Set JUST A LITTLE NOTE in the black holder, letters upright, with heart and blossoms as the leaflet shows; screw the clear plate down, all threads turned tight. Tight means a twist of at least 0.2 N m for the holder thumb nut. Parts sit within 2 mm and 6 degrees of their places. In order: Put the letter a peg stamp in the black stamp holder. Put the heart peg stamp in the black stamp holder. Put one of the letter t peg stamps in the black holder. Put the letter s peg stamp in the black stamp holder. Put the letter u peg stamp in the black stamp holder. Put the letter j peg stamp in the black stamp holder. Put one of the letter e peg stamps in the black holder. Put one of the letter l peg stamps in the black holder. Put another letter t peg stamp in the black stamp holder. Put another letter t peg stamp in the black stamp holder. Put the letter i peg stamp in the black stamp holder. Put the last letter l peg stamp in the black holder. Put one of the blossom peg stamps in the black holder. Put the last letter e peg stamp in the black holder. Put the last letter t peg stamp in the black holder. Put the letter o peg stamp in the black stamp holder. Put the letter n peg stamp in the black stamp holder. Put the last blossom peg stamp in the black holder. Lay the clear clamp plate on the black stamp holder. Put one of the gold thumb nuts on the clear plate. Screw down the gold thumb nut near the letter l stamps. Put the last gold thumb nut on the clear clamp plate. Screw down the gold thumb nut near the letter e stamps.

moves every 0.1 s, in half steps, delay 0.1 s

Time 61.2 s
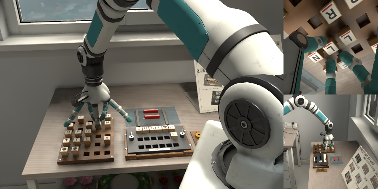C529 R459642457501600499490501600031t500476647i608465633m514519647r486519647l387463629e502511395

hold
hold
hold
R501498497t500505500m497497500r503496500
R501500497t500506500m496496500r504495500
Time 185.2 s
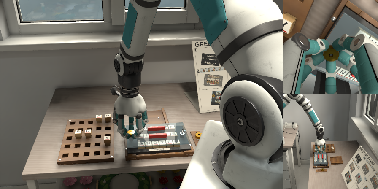C529 R490640437500600500592500461020t500482645i518494645m511515645r489515645l484495645e516492388

R501498497500578500500
R501498497500536500500
hold
hold
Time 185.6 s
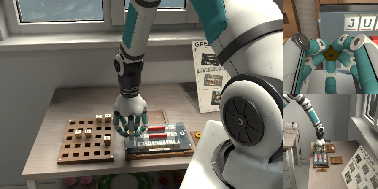C529 R490640437500600499565500424020t500482645i518494645m511515645r489515645l484495645e516492388

R501498497500494500500t500504498i493505496m495494496r504494496l507502496
R501498497500488500500t500501499i498501499m498498499r501498499l502500499
R501498497500484500500t500499500i501500500m501500500r500501500l499500500
R501498497501474502500m501500500r500501500
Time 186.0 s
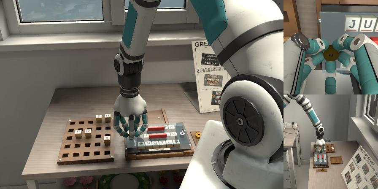C529 R490640437500600499569499427022t500481645i518494645m511515646r489515645l483494645e516492388

R499498498501442502500i501500500m501501500r500501500l499500500
R500498500500412500500t500499500l499500500
R500498500500398500500i501499500m502501500r499501500l498500500
R502498499500394500500t500499500l499500500
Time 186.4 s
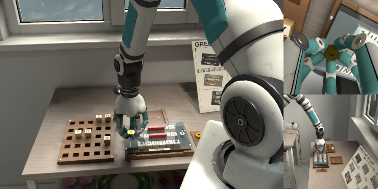C529 R490640436500600500595500469025t500480645i520494646m511518646r488516645l482494645e516491388

R502498499501394502500i500499499m502499499
R502498499501396502500m500500499
R502498499500396500500
R501498497500394500500
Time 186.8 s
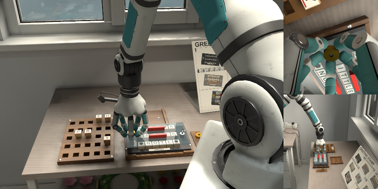C529 R490640437500600500593500537026t500479645i520493645m513517645r488517645l481494645e516491388

R501498497500394500500
R502498499500394500500
R500498500500394500500m500499501
R500498500500396500500
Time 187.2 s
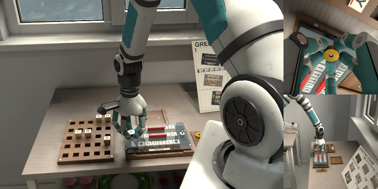C529 R490640436500600500529500596027t500479645i520493645m513518645r487517645l481494645e516491388

R502498499501396502500
R502500499501394502500
R502498499500394500500
R501498497500394500500
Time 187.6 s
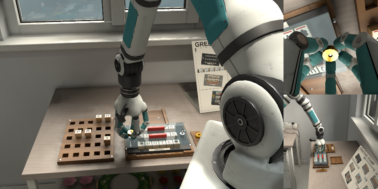C529 R490640437499600500452500588026t500479645i520493645m512517646r487517645l480493645e516491388

R499498498500396500500
R502498499500396500500
R502498499500394500500l501501499
R502498499500394500500
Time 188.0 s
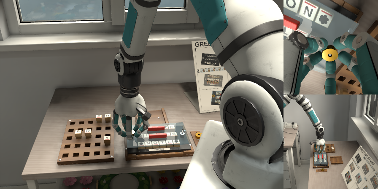C529 R490640437500600499404500527026t500479645i520493645m512517646r487517645l480493645e516491388

R501498497502394499500
R501498497503396501500
R501498497501396502500
R502498499500394500500
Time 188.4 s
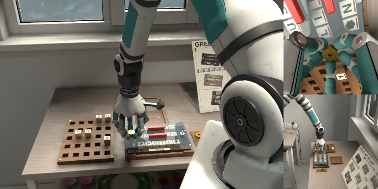C529 R490640437500600500409500459026t500479645i520493645m512517646r487517645l481493645e516491388

R502498499500394500500
R501498497500396500500
R501498497500396500500
R502498499500394500500
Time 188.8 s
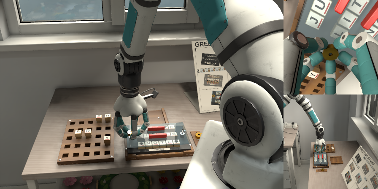C529 R490640436500600500475500403026t500479645i520493645m512517646r487517645l481494645e516491388

R500498500500414500500
R500500500500456500500
Rm500501500l499500501
R502498499t500499500i501500501m501501500r500501500l499499501
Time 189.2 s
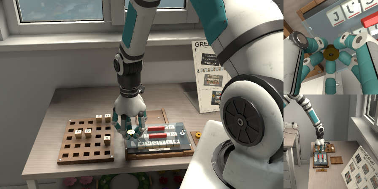C529 R490640437500600499524499403026t500479645i520493645m512517646r487517645l481494645e516492388

hold
R501498497501502502500t500501501i500500501m499499501r500499501l500500501
R501496497501506502500t500503501i497501501m498497501r501498501l502501501
R502496499500512500500r502497501l503501501
R502498499500518500500t500501500i498501500m499500500r501499500l501500500
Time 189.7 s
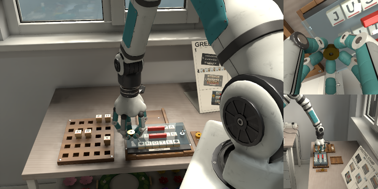C529 R490640436499600500522500402026t500479646i521493646m512517647r487517646l480494646e516491388

R502500499500536500500t500506497i492503496m494492495r505493496l508503496
R501500497500570500500t500512493i484505490m489485489r510487490l516505490
R501498497500596500500t500514492i482506488m488483487r511485488l518506488
R501498497500606500500
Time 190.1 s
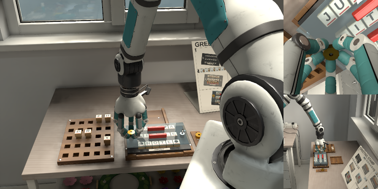C529 R490640437500600500491500400020t500481646i518494646m511515646r490514645l484495645e516491388

R503496496500606500500t500515491i480507487m487482486r511484488l519507487
R503496496500606500500t500516490i479508486m487481485r511483487
R503496496499608498500m487480485l520507486
R503496496498608501500
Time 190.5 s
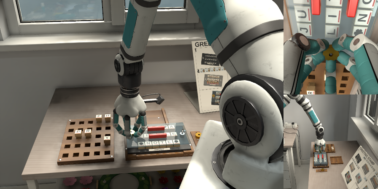C529 R490640437500600500423500437019t500482645i517494645m510515645r490514644l484495645e516491388

R500496496498606501500i479507486r512483487
R500496496500606500500l520508486
R500496496500606500500
R500496496500608500500
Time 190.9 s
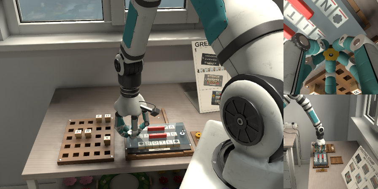C529 R490640437500600500401500512019t500482645i517494645m509515645r490513644l485494645e516491388

R500496496500606500500
R500496496500590500500m489479485
R500496496498572501500
R500496496498560501500
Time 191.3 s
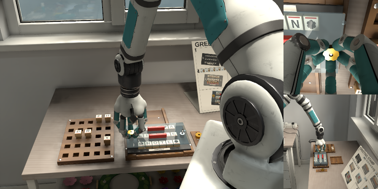C529 R490640437500600500431500572019t500482645i517494645m509515645r490514645l485494645e516491388

R498496496500558500500
R498496496500558500500
R498496496500558500500
R498496496500558500500
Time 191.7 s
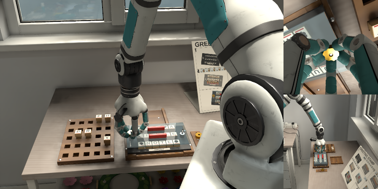C529 R490640437500600500471500596019t500482645i517494645m510514645r491514645l484495645e516492388

R498496496500558500500m487480485r510481487
R498496496500546500500i480509487r509480487l521505487
R498496496500530500500i481510487l521503487
R498496496500520500500
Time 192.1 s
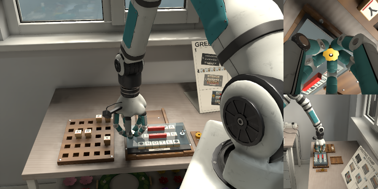C529 R490640437500600500516500599019t500482645i516492645m512513645r492515645l484497645e516492388

R498496496500518500500t500516490i481511487m485481485r508479486l522503486
R498496496500518500500
R498496496501520502500
R498496496501532502500
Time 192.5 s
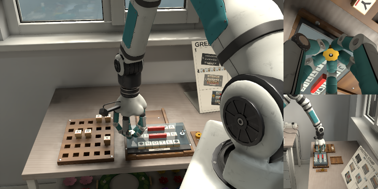C529 R490640437500600500531500595019t500482645i516493645m511513645r491515645l484496645e516492388

R498496496500548500500i482511487m485481485r507478486l522502486
R498496496500544500500
R498496496500530500500
R499496498500522500500
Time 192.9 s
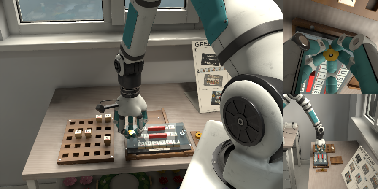C529 R490640437500600500556500583019t500482645i516493645m511513645r491515645l484496645e516491388

R499496498500520500500i482512487l522501486
R498496496500518500500
R498496496498518501500i482514487m483483485r507478486l523500486
R499496498499520503500
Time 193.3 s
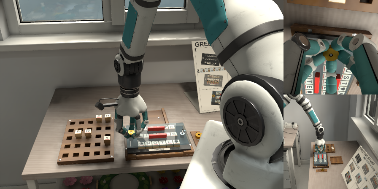C529 R490640437501600500568500573019t500482645i516492645m512513645r491515645l484496645e516491388

R499496498501520502500
R498496496500520500500
R501498497500496500500i483515487r507478486l523499486
hold
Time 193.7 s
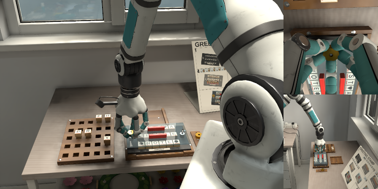C529 R490640437500600500577500564019t500482645i516492645m512513645r490514645l484496645e516492388

hold
hold
hold
R501498497500518500500
R501498497500534500500i483515487m483483485l523498486
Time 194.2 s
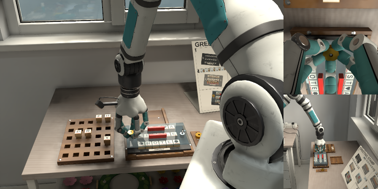C529 R490640437500600500574500567019t500482645i517493645m511513645r489514645l484496645e516491388

R501498497500538500500
R502498499500540500500t500516491i483516486m481484485r511483487
R502498499498542501500
R502498499498538501500r512484488l523496486
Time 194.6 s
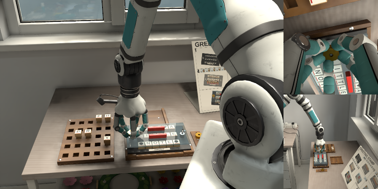C529 R490640437500600500587500549018t500482645i517493645m512513645r487510644l484496645e516491388

R501498497500524500500
Ri483518486m479485484r512484487
hold
R502498499m478486484l523495486
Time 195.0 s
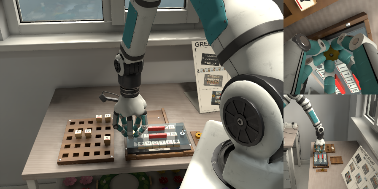C529 R490640437500600500596500530018t500483645i516492645m513513645r489512644l484496644e516491388

Rt500512494i485511490m486486489r509487491l517500490
R502496499t500504498i495505497m494496497r503495497l506499497
Rt500499500i501500500m500500501r499500500l499500500
Rm500501500r499500500
R501494497r499500500l500499500
Rt500500499i501501499m500501499r500500499l500499499
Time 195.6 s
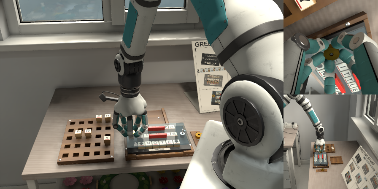C529 R490640437500600500596500529022t500481645i518490646m515514646r487513645l482496645e516491388

R502492499501494502500t500498499i502500499m500502499r499502499l498498499
R502478499501458502500t500497499i502500499
R507466501500420500500t500498500i502500500l498499500
R532468503500406500500t500498501i502501501m501503500r499503501l497499501
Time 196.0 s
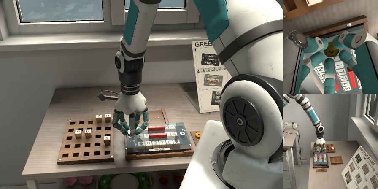C529 R490637437499600500587500549026t500479644i520491645m515516645r487515644l481495644e517490387

R556474507500408500500t500498502i502501502m500503501r499504502l497499502
R571482511500412500500t500498501i502501501m500503501r499504502l497498502
R578492512500414500500t500498501i502501501m500503501l497498502
R580498511500416500500r499502501
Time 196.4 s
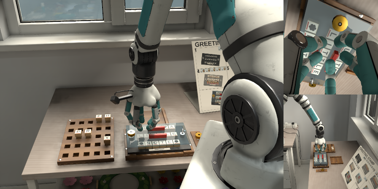C529 R503632438499600500537500593031t500476646i522492646m515519646r486519646l478493646e523485385

R580500511502418499500
R580498511502418499500
R580498511499416498500r500501500
R580500511499416498500
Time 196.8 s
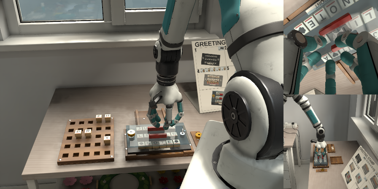C529 R520632441499600500475500597033t500475646i523492647m515520646r485520647l476492647e532484386

R578500512502418499500
R579498509502418499500
R579498509502418499500
R574510512500416500500
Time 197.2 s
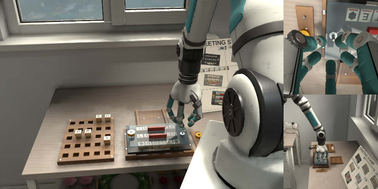C529 R536632443499600500429500570034t500475646i523492647m515520646r485520646l476492647e541484388

R567524510499412498500
R552536507501424497500
R528546502502450499500
R508548498502474499500
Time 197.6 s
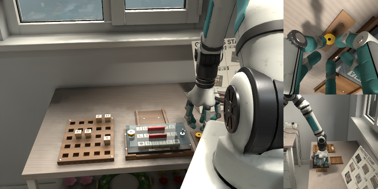C529 R551638446499600500401499512034t500475646i523492647m515520646r485520646l476492647e548488392

R499536498
R499520498
R499508498
hold
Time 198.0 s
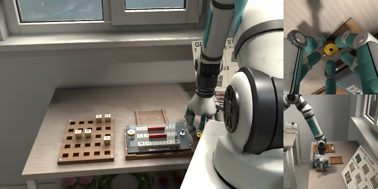C529 R551646446500600500400500504034t500475646i523492647m515520646r485520646l476492647e549493397

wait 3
R499498498
hold
hold
R496508500t500503500i497501500m498498500r502498500l503501500
R494516501t500505500i495502500m497497500r503496500l505502500
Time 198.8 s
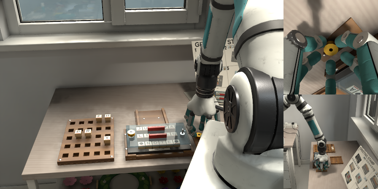C529 R551646446500600500400500505034t500475646i523492647m515520646r485520646l476492647e549494397

R496518500m497496500l505502500
R500512500t500504500i496501500m497496500r503496500l505502500
R500506500t500502499i497501499m499499499r501498499l503501499
Rt500504498i493502497m497496498r504495497l506502497
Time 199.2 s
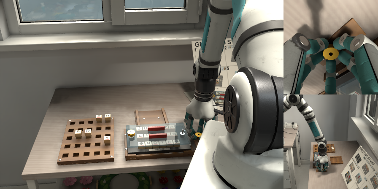C529 R550649446500600500400500505023t500481647i519494647m512516646r488516647l482494647e549496399

hold
R499496498t500502499i495502497m498497498r502497498l504501498
R499486498i496502498m499498499l503501499
R501472497500498500500
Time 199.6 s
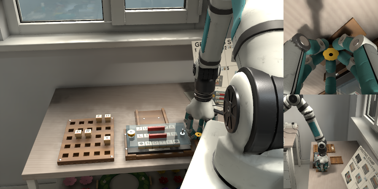C529 R550649446500600500400500505022t500481646i518494646m511515646r489516646l483495646e549496399

R501452497500488500500l503501498
R499436498500478500500
R488426494500470500500
R475428490500468500500
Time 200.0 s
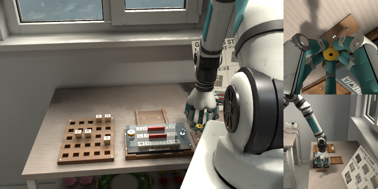C529 R550638446500600500400500493022t500481646i518494646m511515646r488516646l482495646e548490394

R457450483500466500500
R444476480500466500500
R447494481498466501500
R457502485498468501500
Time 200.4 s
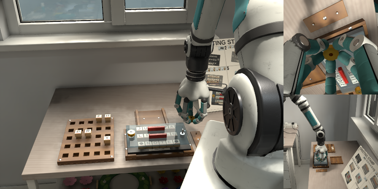C529 R540629443500600500405500468022t500481646i518494646m511515646r488516646l482495646e544482386

R473508489500476500500
R488512493500484500500
R496508497
R500500500501498502500
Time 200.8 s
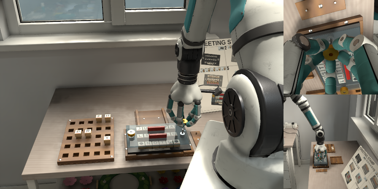C529 R535631441500600499412500453022t500481646i518494646m511515646r488516646l482495646e541483386

hold
R501498497
hold
hold
R499510498
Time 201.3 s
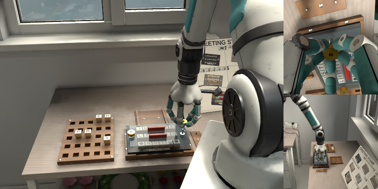C529 R535631441499600500412499453022t500481646i518494646m511515646r488516646l482495646e541483386

R499520498
R499520498r502498499l503500499
R500514500
R500510500
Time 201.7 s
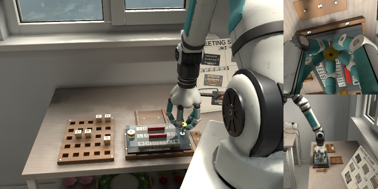C529 R535635441499600500412499453022t500481646i518494646m511515646r488516646l482495646e540485389

R499508498500494500500
R501504497500466500500
R501502497500436500500
R499502498502422499500
